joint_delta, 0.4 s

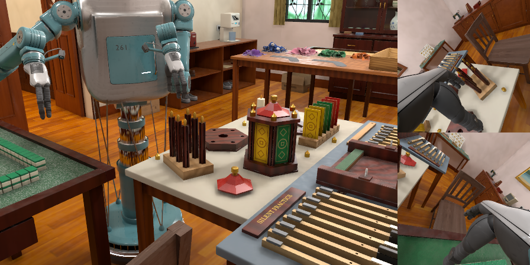R joints 26 55 -12 119 45 -83 31, 474 -346 230, 0 0 -100, 100 0 0, 96, tips 15 -12 123, 21 106 124, 4 106 125. L joints 21 -8 -30 131 -20 -115 20, 406 85 226, -1 0 -100, -100 -5 1, 90, tips 15 6 124, 21 -99 125, 4 -100 125. Torso joints 359. Base. Camera 1648 -318 544, -87 35 -34, 37 93 -1

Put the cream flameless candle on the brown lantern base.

R499499499499499501500500 L465569622546520505514464t501468499i500523500m500516500 B500500500
